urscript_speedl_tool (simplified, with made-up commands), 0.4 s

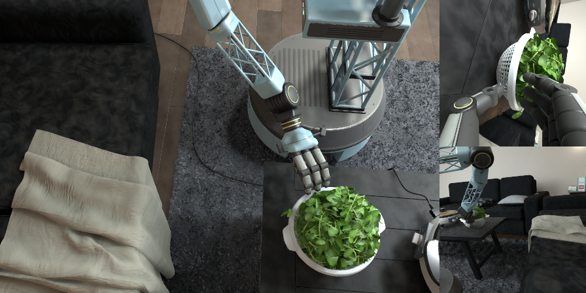R 287 1163 493, 33 46 -82, 15 -89 -43, 39, tips 0 -29 175, 30 28 178, 0 33 178, -30 28 178. Camera 1273, 0 88 47, 100 0 0

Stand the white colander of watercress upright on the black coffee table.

speedl(in_tool([0.000, 0.017, -0.131, 0.00, 0.00, 0.00]), a=5)
rq_move(197)
set_thumb([0.000, 0.000, 0.000])
set_index([0.000, 0.000, 0.000])
set_middle([0.000, -0.011, -0.001])
set_ring([0.000, 0.000, 0.000])
